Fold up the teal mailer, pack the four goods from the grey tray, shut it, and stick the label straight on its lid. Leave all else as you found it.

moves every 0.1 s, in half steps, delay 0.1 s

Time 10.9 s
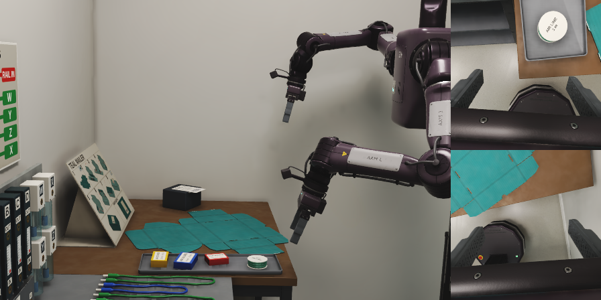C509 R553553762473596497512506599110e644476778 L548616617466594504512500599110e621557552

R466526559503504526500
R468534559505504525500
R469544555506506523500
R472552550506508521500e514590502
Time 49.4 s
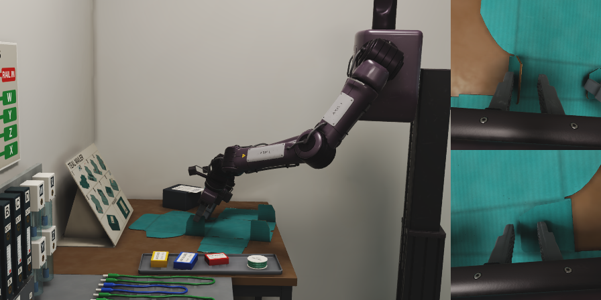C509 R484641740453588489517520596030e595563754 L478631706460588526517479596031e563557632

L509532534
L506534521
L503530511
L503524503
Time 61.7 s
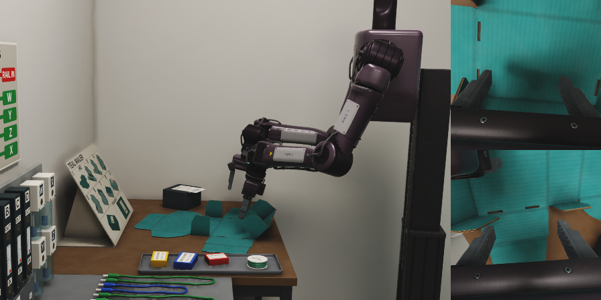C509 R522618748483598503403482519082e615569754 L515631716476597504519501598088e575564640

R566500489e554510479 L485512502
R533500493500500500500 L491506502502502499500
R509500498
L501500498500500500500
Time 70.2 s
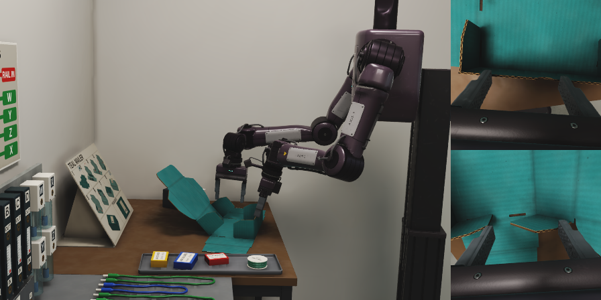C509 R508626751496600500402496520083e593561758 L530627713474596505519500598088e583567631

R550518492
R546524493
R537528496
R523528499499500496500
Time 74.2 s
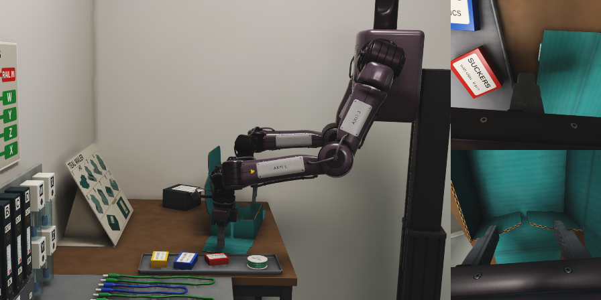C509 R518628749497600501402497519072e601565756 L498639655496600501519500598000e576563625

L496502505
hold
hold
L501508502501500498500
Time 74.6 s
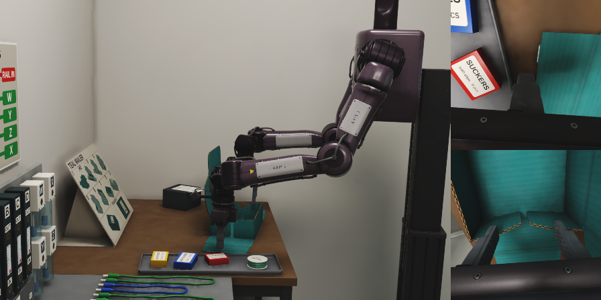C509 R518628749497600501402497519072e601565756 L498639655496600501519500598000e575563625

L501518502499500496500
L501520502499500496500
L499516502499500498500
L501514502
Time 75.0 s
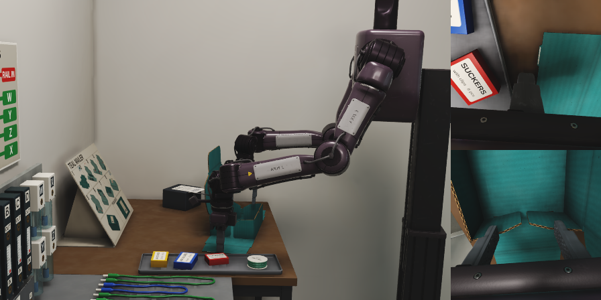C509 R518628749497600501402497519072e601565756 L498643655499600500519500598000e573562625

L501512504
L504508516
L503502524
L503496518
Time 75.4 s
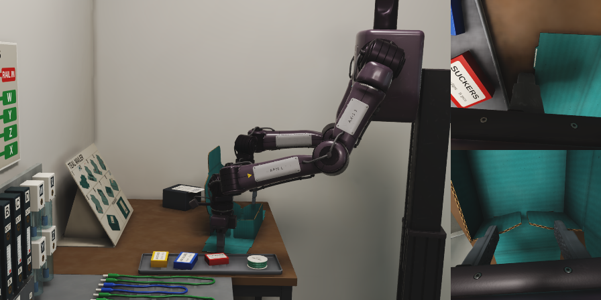C509 R518628749497600501402497519072e601565756 L499645657499600499519501598000e573562626

L502492515
L502486515
L502482515
L501478517503500503500
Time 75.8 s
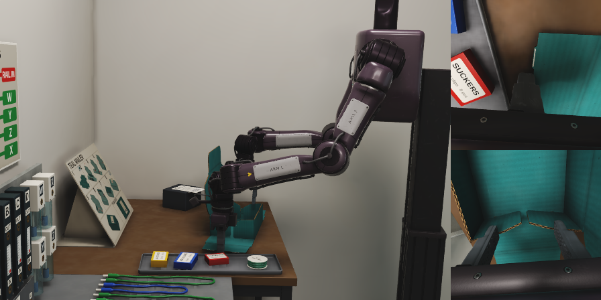C509 R518628749497600502402497519073e601565756 L499642657499600499519501598000e573563627

L501476519504500507500e510504495
L500474521505500512500
L499476523506502516500
L498478527506502521500
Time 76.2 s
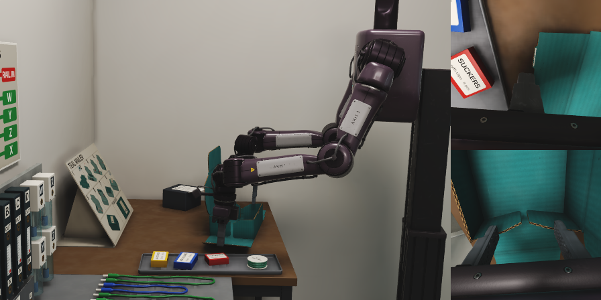C509 R518628749497600502402497519073e601565756 L498637659491600500519502598000e577564624

L497482532508500521500
L499484539518500518500
L503488547527500514500
L503496551538500513500
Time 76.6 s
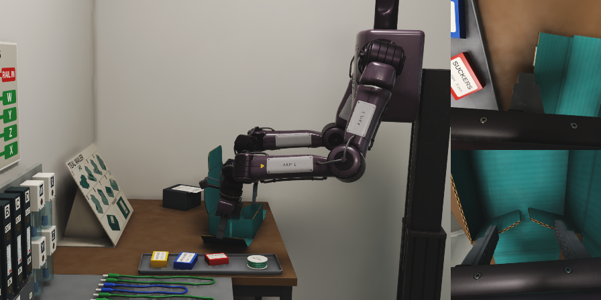C509 R518628749498600502402497519074e601565756 L497633664477597510518494598000e584565618

L505504552543500511500
L507508540530500505500
hold
hold
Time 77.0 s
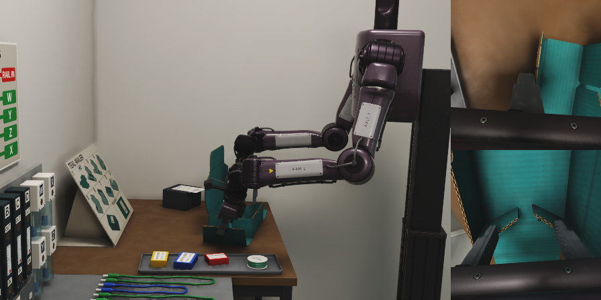C509 R518628749498600502402498519073e601565756 L498633671472591530519475595000e588566618

hold
R506522502 L489520524518502501500
R507522506498504501500 L479536544534504504500
R506522508 L483538537531500507500
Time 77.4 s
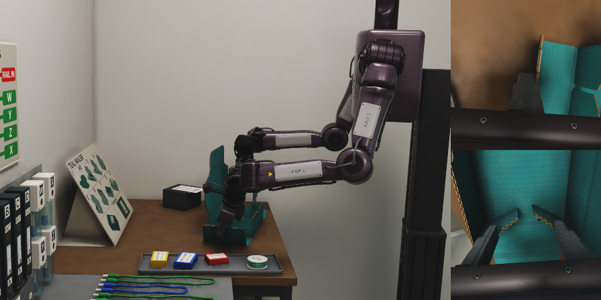C509 R518628750498600501402498520073e601565756 L495635675471586542520462590000e586566619

R506522508499504502500 L496542526520496508510
R505522510 L506528523512494508509
R505522510498504501500 L509510526507494511525
L511494526502492513500
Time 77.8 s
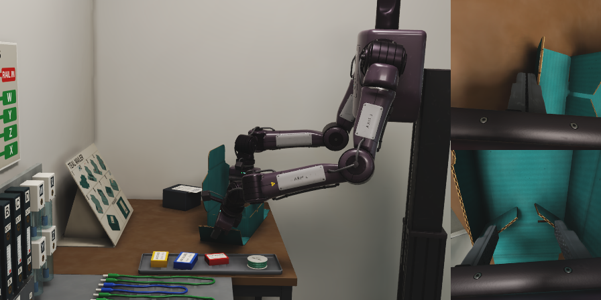C509 R519628751498600502402498522073e601565756 L493636676463577551520453586007e590567619

L510484528502492515533
L512476531504492516500
L508472530504492516518
L509472534501496511500
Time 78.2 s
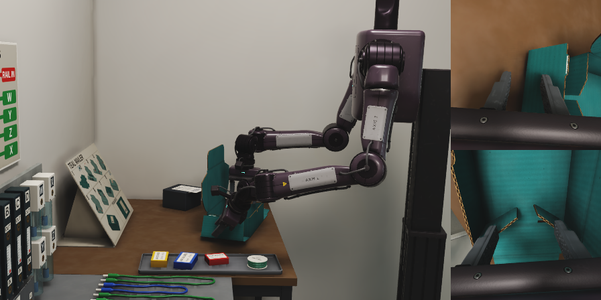C509 R519628751498600501403497522073e601565756 L495632681453572550519453586041e597568620

L509474540
L511478547
L512484552
L512490552
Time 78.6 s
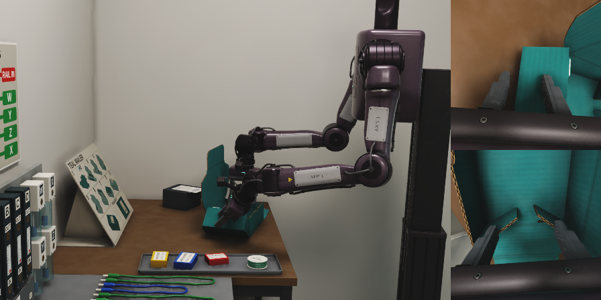C509 R519628751498600501403497522073e602565756 L497627689450571550520453586042e601569622

L509494547496500501500
L506498542486500504500
L507500538480500504500
L507500533474500505500
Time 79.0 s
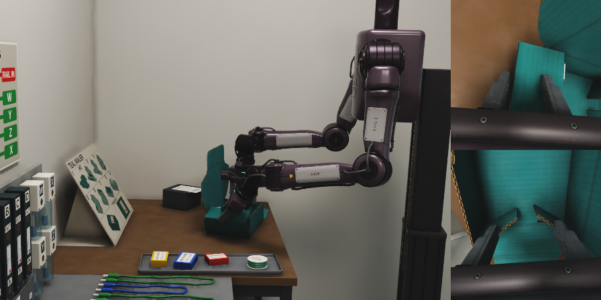C509 R519628751498600501403497522073e601565756 L499626698448573545521459589042e601570626

L506500529469500507500
L503500524466500509500
L504504516469500507500
L502504507480500504500
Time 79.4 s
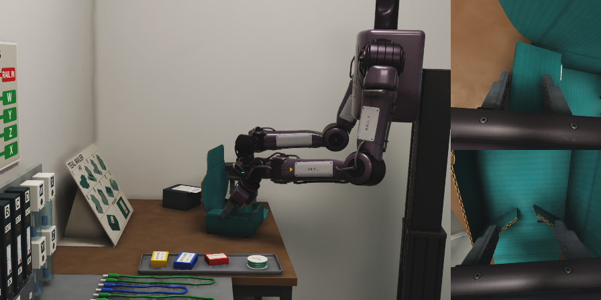C509 R519628751498600501403497522073e601565756 L500625704444578528523482596042e596570627

hold
L501502502
R505522504
L500502506
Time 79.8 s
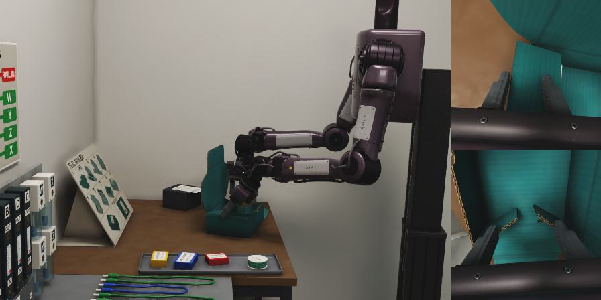C509 R519628751498600501403497522073e602565756 L500626704443579523523488597042e593569627

L495502517500506500500
L487502529498510499500
L489506524487508502500
L494512513475502507497
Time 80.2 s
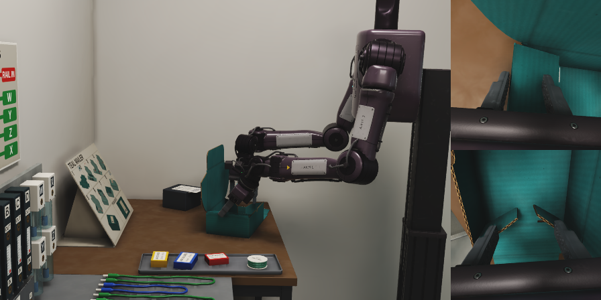C509 R519628752497600501403497523073e601565756 L499626708444580523528492596042e590569630

L498518501470500510500
L497522497468500509495
L498524493469500507500
L499524489469500507496
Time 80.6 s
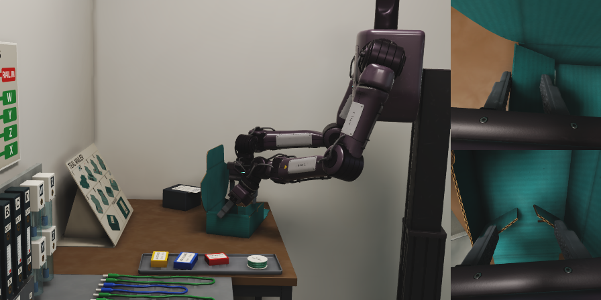C509 R519628752498600501403497523073e601565756 L498630708438578505528516595038e580566634

L496528484470498508500
L494528484475498507489
L494526486484500504500
L494534484
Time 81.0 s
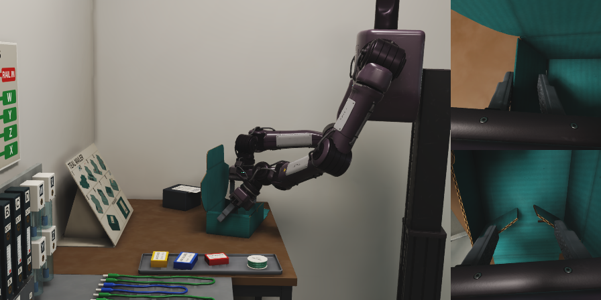C509 R519628752498600501403497523073e601565756 L498633706434575492526532591031e575564638

L494538484
L496538484496498499492
R505520504499500498500 L498536487496498499495
R505518504497500495500 L500536487
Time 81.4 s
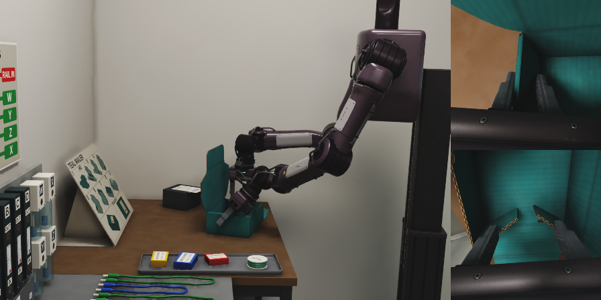C509 R519628752498600500403498523073e601565756 L497637704434575493527533591026e576564639

R505518504498500493500 L499536489e497498510
R506516502498500491500 L501538490494498498495
L500540492
L500538494
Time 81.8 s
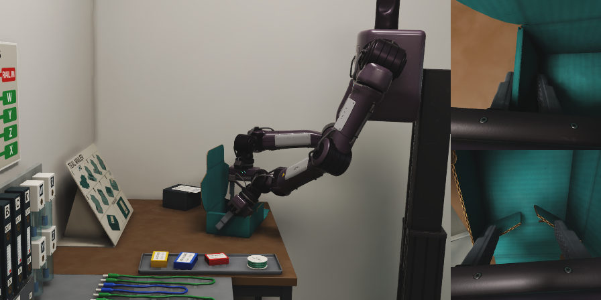C509 R519628752500600500403500523073e600565755 L497639703435575492527533591028e575564639

L500540494498498501504
L500540494498500501508
R501516502 L499542496
L499542496497500503510
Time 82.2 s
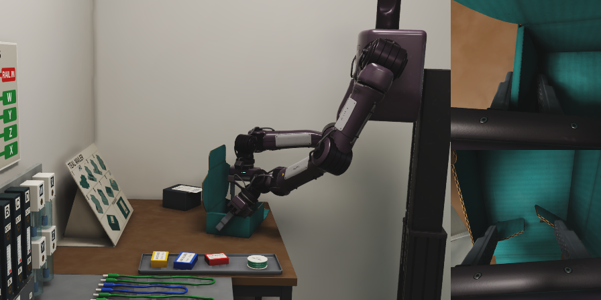C509 R519628752500600500403500523073e600565755 L497640703436576491526533591029e575564641

R495504503500500500500 L495504503500500500500
hold
hold
L501502498
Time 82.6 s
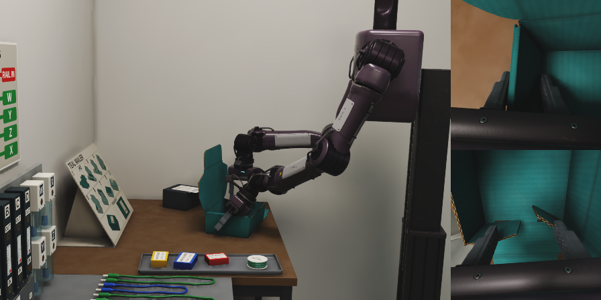C509 R518628752498600500403498522073e601565755 L496641704438578490527533590038e575564641

L501502496501500504491
hold
hold
hold
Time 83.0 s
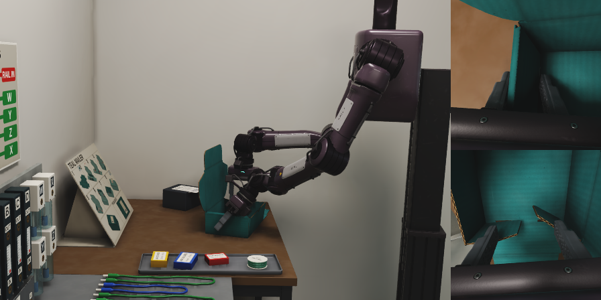C509 R518628752498600500403499522073e601565755 L496640704437577490527533590032e575564641

L502504499
L502504499501500502509
L501498498500502506500
L501490498501504511514
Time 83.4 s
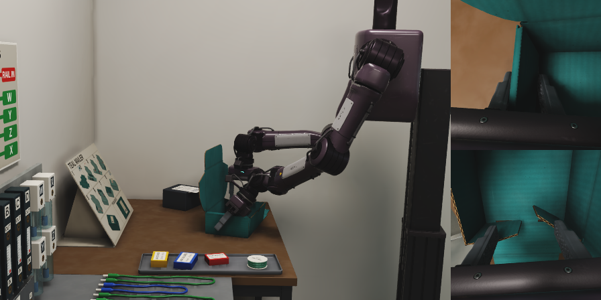C509 R518628752499600500403499522073e601565755 L496640704437577490527534590031e575564641

L502486499
L502486501
L501488502
hold
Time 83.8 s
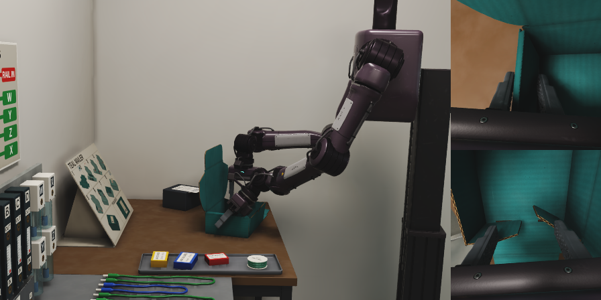C509 R518628752499600500403499522073e601565755 L496637704434575491527534590030e575564639

hold
hold
hold
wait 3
L501502496
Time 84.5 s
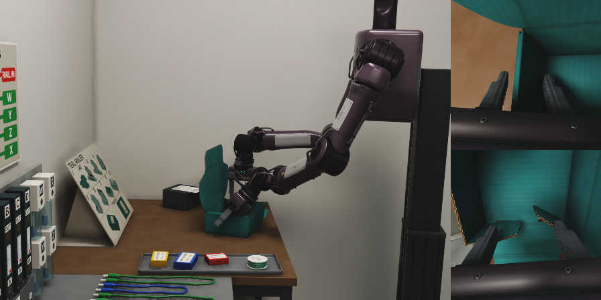C509 R518628752499600500403499523073e601565755 L496637704434574491526534590045e575564639

L502502494
hold
hold
L499506496500500500491
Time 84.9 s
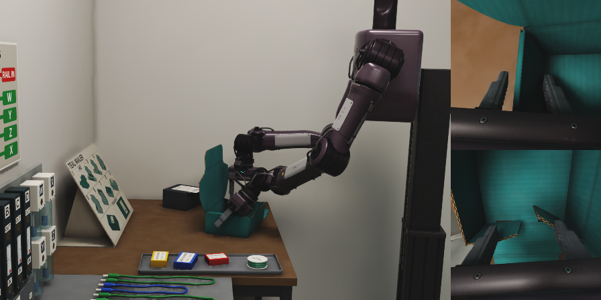C509 R518628752499600500403499522073e601565755 L496638703434574492526534590045e575564638

L500512492500500500487
L500514492
L500512494500500500480
hold
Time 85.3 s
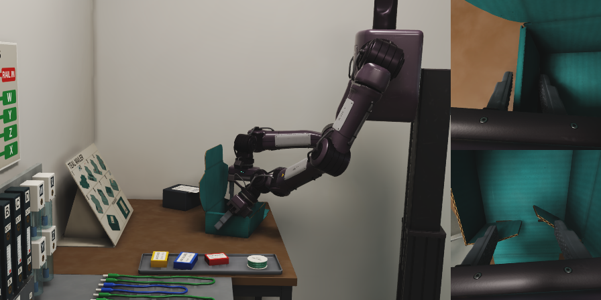C509 R518628752498600500403499522073e601565755 L496639703434575492527533590029e575564639

R502506499 L497512489498498501496
hold
hold
L497514489
L498518487
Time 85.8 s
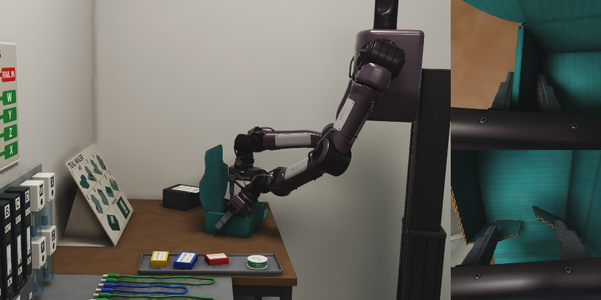C509 R518628752499600500403499523073e601565755 L496639703434575493527533590027e576564639

L498522487
L498526487
L498530487
L498532487
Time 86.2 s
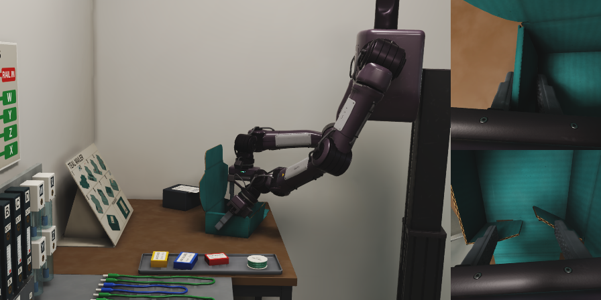C509 R519628752499600500403499523074e601565756 L496640703434575493527532591028e576564639

L498534487
L498536487
L496538486
hold
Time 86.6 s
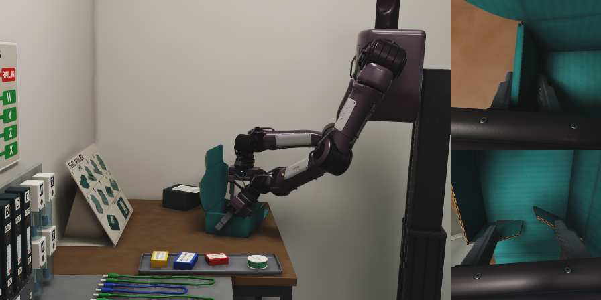C509 R519628752499600500403499523074e600565756 L496640703435576492527532591028e576564640

L495536488
hold
L495536488
hold
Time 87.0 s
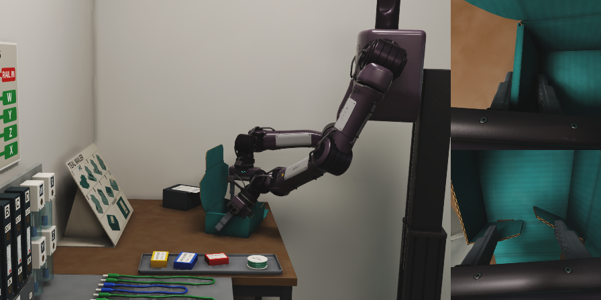C509 R519628752499600500403499523074e600565756 L496640703436576492527533591028e576564640

hold
hold
hold
L495536488498500506504
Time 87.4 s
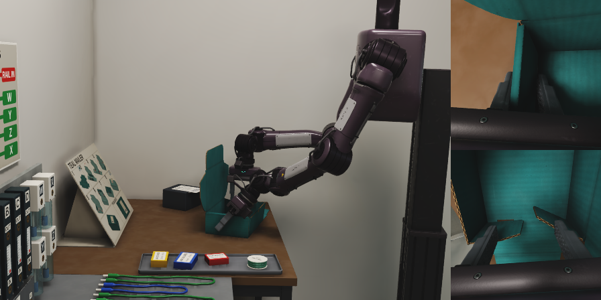C509 R519628752499600500403499523074e600565756 L496640703436576492527533591028e576564640

hold
hold
hold
hold
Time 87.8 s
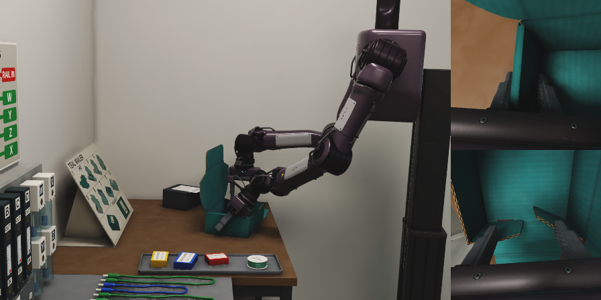C509 R519628752499600500403499523074e600565756 L496640703436576491527533591029e576564640

hold
L495536488498502506508
hold
hold
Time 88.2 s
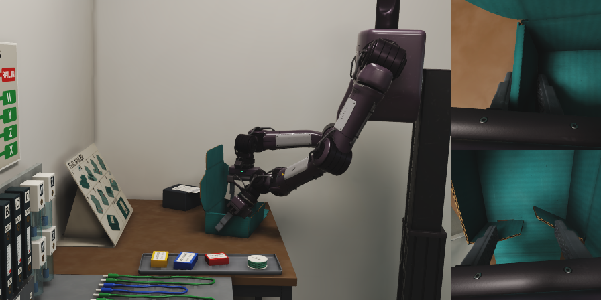C509 R519628752499600500403499523074e600565756 L496640703436576491527533591029e576564640

hold
L495536488498502506508
L495536488
hold
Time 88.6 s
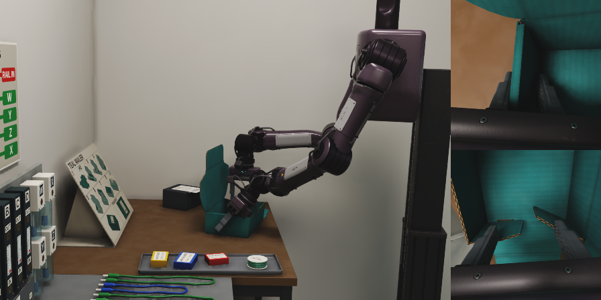C509 R519628752499600500403499523073e600565756 L496641703436576491527533590030e576564641

hold
L495536490500502508508
hold
L495534490
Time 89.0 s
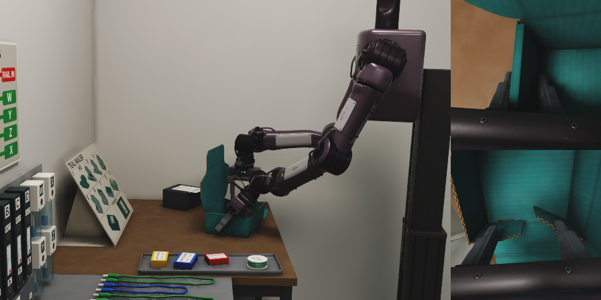C509 R519628752499600500403499523073e600565756 L496641703436576491527533590030e575564641

hold
hold
hold
hold
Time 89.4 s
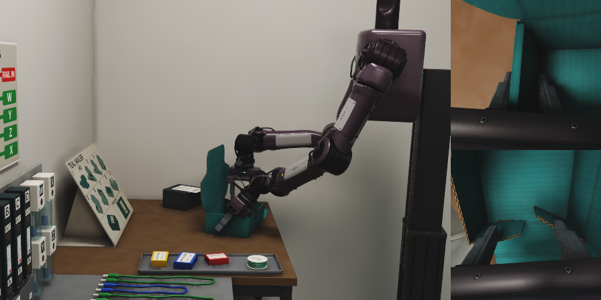C509 R519628752499600500403499523073e600565755 L496641703436576491527534590031e575564641

hold
hold
R499488502502502507494 L495520490500500508510
R502472509504504520478 L497510491504500507500
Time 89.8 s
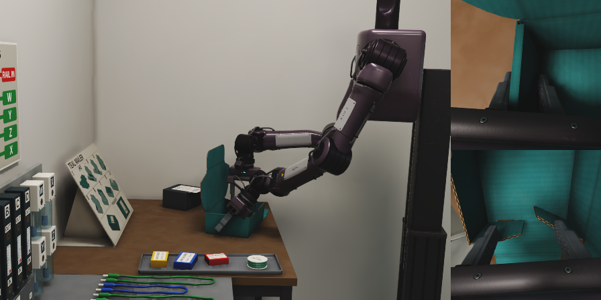C509 R519628752498600500403498523073e600565755 L496641703436576491527534590031e575564641

R503470518510506536500 L497508495518502503500
R511476520513508548468e606494613 L499508502534502498497
R519482520508518544500 L505508504542500494490
R518486524498530535482 L505508504542500494471
